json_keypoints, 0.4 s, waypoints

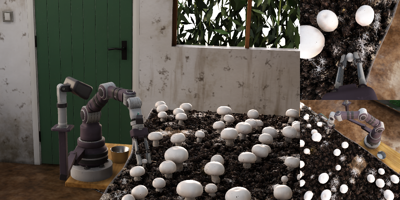R 269 -330 207, 25 -41 -88, -85 -53 0, 20. Camera 516 -1842 798, -15 96 -25, 99 15 1
{"arm": {"points": [238.0, -281.4, 312.3, 285.3, -319.7, 207.0, 251.8, -340.8, 207.1]}}

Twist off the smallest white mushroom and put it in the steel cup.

{"arm": {"points": [255.9, -273.8, 313.2, 287.5, -325.3, 207.9, 252.0, -334.2, 208.0]}}
